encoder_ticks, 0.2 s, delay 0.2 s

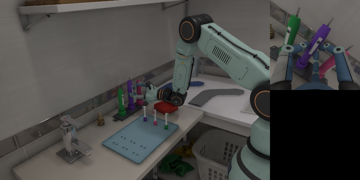R joints 18 51 112 145 80 -82, 635 -76 111, 96 27 -3, 27 -96 1, 24, tips 0 -26 146, 12 12 143, -13 12 143. Torso joints 292. Base. Camera -75 696 573, 61 -69 -39, -76 -65 -6
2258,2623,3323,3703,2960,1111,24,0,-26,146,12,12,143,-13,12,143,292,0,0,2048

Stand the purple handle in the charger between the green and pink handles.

2257,2656,3306,3705,2972,1101,9,0,-13,142,8,5,140,-9,5,140,292,0,0,2048
